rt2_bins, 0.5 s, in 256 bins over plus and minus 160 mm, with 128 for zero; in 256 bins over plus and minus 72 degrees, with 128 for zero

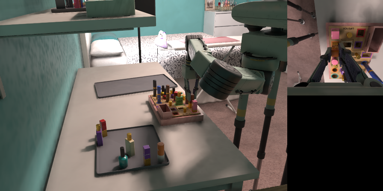R 385 -214 900, 0 -1 -100, 94 -34 0, 19. Base. Camera 1073 562 1344, -45 -80 -39, -86 50 -4

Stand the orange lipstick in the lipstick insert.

0 128 128 118 128 128 128 234 128 128 128
